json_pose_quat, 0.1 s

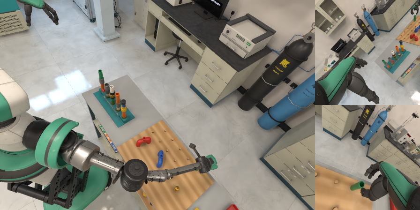R 234 -863 131, 0 0 -100, 68 -74 0, 37, tips 15 21 124, 24 73 125, 6 73 125, -10 40 66, -21 39 60. L 480 133 565, 0 0 -100, -62 78 0, 96, tips 15 12 123, 21 -106 124, 4 -106 125, -13 -107 122, -28 -104 102. Base. Camera -155 -541 1111, 57 4 -82, 27 -95 15
{"right": {"position": [0.234, -0.863, 0.131], "rotation": [0.001, 0.931, 0.364, 0.001], "gripper": 0.037, "thumb": [0.015, 0.021, 0.124], "index": [0.024, 0.073, 0.125], "middle": [0.006, 0.073, 0.125], "ring": [-0.010, 0.040, 0.066], "little": [-0.021, 0.039, 0.060]}, "left": {"position": [0.480, 0.133, 0.565], "rotation": [0.000, -0.329, 0.944, 0.000], "gripper": 0.096, "thumb": [0.015, 0.012, 0.123], "index": [0.021, -0.106, 0.124], "middle": [0.004, -0.106, 0.125], "ring": [-0.013, -0.107, 0.122], "little": [-0.028, -0.104, 0.102]}, "base": [0.000, 0.000, 0.000]}

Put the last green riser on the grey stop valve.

{"right": {"position": [0.232, -0.863, 0.120], "gripper": 0.034, "thumb": [0.015, 0.024, 0.124], "middle": [0.006, 0.071, 0.125], "little": [-0.021, 0.039, 0.059]}}
